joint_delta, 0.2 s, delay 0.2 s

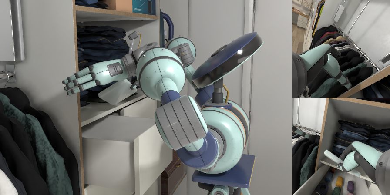R joints 137 14 -69 120 -104 93 -66, 337 105 116, 42 41 -81, 88 2 47, 2, tips 16 38 124, 21 55 125, 4 55 124, -12 53 121. L joints 15 115 45 133 -98 96 -31, 387 345 161, 89 -18 -41, -19 -98 1, 96, tips 15 12 123, 21 -106 124, 4 -106 125, -13 -107 122. Torso joints 477. Camera -152 1202 291, 36 -92 -18, -93 -36 -1

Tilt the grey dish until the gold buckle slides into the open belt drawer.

R503498502499502502501498t503534482i498476488m500496499r501495498
